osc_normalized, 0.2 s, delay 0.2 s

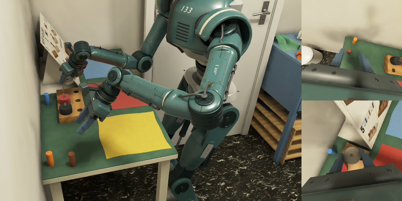R 547 -210 893, 32 -47 -82, -82 -58 1, 50. L 535 221 953, 64 -2 -77, -1 -100 1, 47. Base. Camera 572 1035 1583, -27 -79 -55, -95 30 4

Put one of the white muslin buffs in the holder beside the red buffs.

[0.050, -0.010, -0.018, 0.000, 0.000, 0.000, 0.15, 0.000, 0.000, 0.000, 0.000, 0.000, 0.000, 0.15, 0.000, 0.000, 0.000]
